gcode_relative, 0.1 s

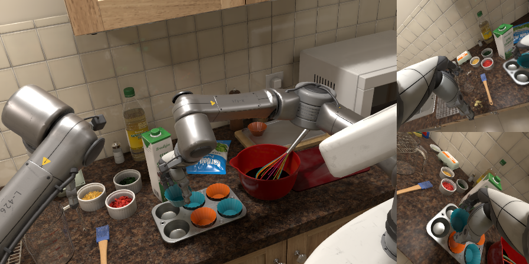R 589 100 143, -1 -1 -100, 100 7 -1, 68, tips 12 8 134, 26 92 135, 7 94 135, -11 44 67. L 543 342 311, 0 0 -100, -100 0 0, 104, tips 9 10 133, 25 -112 135, 7 -113 135, -11 -113 131. Base. Camera -110 371 735, 78 -39 -49, -50 -86 -10

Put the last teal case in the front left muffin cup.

T1 G91 G1 X-1.6 Y5.5 Z-15.0 A-0.1 B-0.1 C0.4 S53.2
